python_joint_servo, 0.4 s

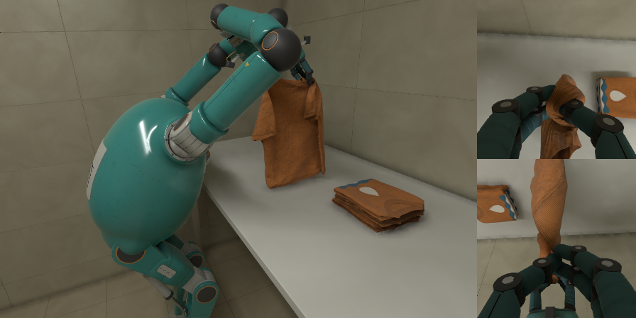R joints 159 70 -62 120 109 -108 -3, 378 -123 421, 62 0 -78, 0 100 0, 0, tips 0 -3 146, 12 6 147, -12 4 147. L joints 161 20 -85 54 -81 94 -22, 539 -136 396, 54 1 -84, 0 -100 -1, 0, tips 0 6 146, 12 -6 147, -12 -5 147. Torso joints 375. Base. Camera -102 -993 490, 36 87 -34, 91 -40 -5
right.servo_j([2.772, 1.221, -1.081, 2.086, 1.907, -1.894, -0.044])
right.gripper.move(0.000)
right.move_thumb(0.000, -0.003, 0.146)
right.move_index(0.012, 0.006, 0.147)
right.move_middle(-0.012, 0.004, 0.147)
left.servo_j([2.807, 0.346, -1.480, 0.947, -1.406, 1.635, -0.389])
left.gripper.move(0.000)
left.move_thumb(0.000, 0.006, 0.146)
left.move_index(0.012, -0.006, 0.147)
left.move_middle(-0.012, -0.005, 0.147)
torso.move(0.375)
base.move(0.000, 0.000, 0.000)

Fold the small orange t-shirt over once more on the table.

right.servo_j([2.731, 1.167, -1.108, 2.076, 1.876, -1.860, -0.016])
right.move_thumb(0.000, 0.023, 0.129)
right.move_index(0.012, -0.015, 0.136)
right.move_middle(-0.012, -0.016, 0.136)
left.servo_j([2.760, 0.404, -1.484, 1.021, -1.409, 1.610, -0.379])
left.move_thumb(0.000, -0.021, 0.129)
left.move_index(0.012, 0.016, 0.136)
left.move_middle(-0.012, 0.015, 0.135)
